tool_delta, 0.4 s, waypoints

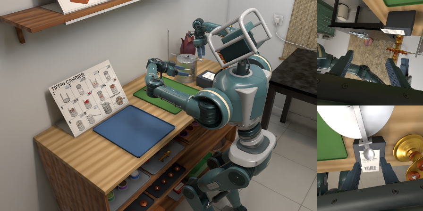R 264 843 1789, 15 98 -9, 53 0 85, 42. L 133 843 1567, 91 34 22, -24 1 97, 71. Base. Camera 1050, -1 57 82, 100 3 0

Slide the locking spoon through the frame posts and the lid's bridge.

R469501460500500500500 L500500500 B500500500
